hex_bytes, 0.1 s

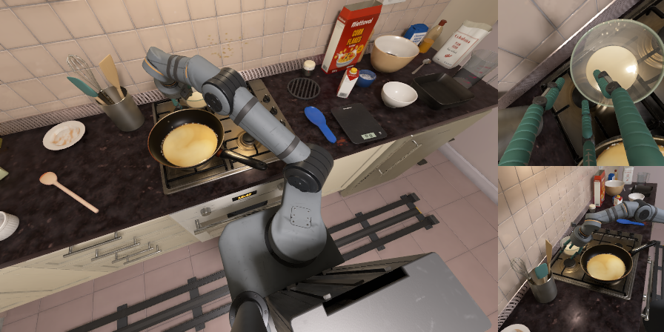R -300 568 691, -15 83 54, 91 -10 39, 70. Camera 656, 0 86 51, 100 0 0

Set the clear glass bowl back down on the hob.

8078037B080080080074A
